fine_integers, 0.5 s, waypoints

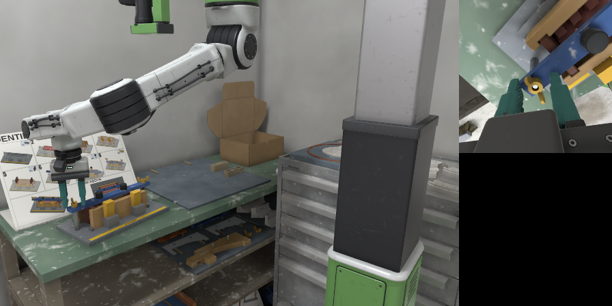R 652 311 104, 0 0 -100, -52 -85 0, 36. Base. Camera -296 795 515, 60 -75 -27, -78 -62 0
65202,31109,10368,30198,-8520,-41,3573,0,0,0

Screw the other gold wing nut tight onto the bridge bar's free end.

65198,31143,10328,30209,-8514,-29,84,5,-3,-1
